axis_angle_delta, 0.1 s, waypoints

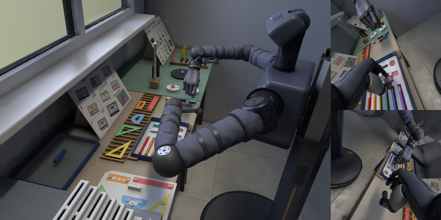R 450 -149 122, 1 0 -100, -25 97 0, 9, tips 18 30 106, 18 64 108, 7 44 74, -10 40 66, -21 39 60. L 426 95 61, 1 -2 -100, -46 89 -2, 6, tips 15 -31 124, 16 -60 125, 6 -45 62, -10 -42 56, -22 -41 51. Base. Camera -28 1054 816, 40 -75 -52, -87 -49 3

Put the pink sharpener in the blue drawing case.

right position: 0.0 0.0 0.0; rotation: 0.85 0.52 -0.13 0.1; gripper: 0.9; thumb: 0.0 0.0 0.0; index: 0.0 0.0 0.0; middle: 0.0 0.0 0.0; ring: 0.0 0.0 0.0; little: -0.1 0.0 -0.1
left position: -0.1 -1.8 -0.6; rotation: -0.09 -0.02 -1.00 6.1; gripper: 0.0; thumb: 0.1 -0.8 -0.2; index: 0.1 0.8 -0.2; middle: 0.0 0.0 0.0; ring: 0.0 -0.2 -0.1; little: 0.0 0.0 0.0
base: 0.0 0.0 0.0
